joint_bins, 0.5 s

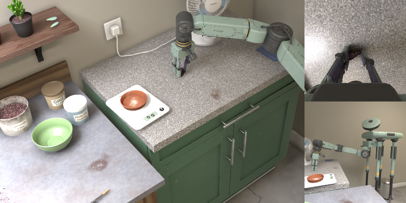R joints 22 99 -81 75 -90 97 -123, 835 163 22, 14 -1 -99, -7 -100 0, 32. Torso joints 580. Camera -299 999 1089, 65 -38 -66, -57 -82 -8

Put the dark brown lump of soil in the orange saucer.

126 135 132 122 132 134 126 68 128
